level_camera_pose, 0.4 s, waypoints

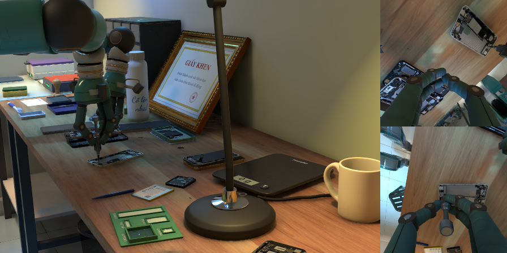R -230 326 1190, 1 100 0, 66 0 75, 4, tips 0 -11 144, 12 10 146, -12 11 146. L -230 338 1341, -20 95 -24, -34 -29 -89, 0, tips 0 5 145, 12 -3 147, -12 -5 146. Base. Camera 391, -1 25 97, 100 2 0
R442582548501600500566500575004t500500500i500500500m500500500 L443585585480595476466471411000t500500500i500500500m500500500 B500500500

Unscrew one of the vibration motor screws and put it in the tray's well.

R443582547500600500508500600000t500520489i500484492m500481491 Lt500498500i500502499m500501499
